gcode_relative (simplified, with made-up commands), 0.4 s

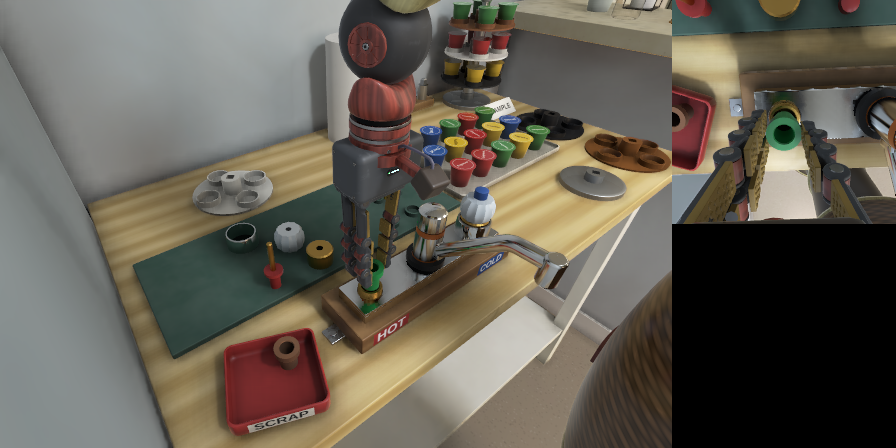R 446 195 113, 0 0 -100, -2 -100 0, 31. Camera 174 451 471, 63 -46 -62, -60 -80 -2

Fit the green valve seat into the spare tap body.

G91 G1 X0.0 Y-0.3 Z-9.6 A0.0 B0.0 C0.0 S18.1
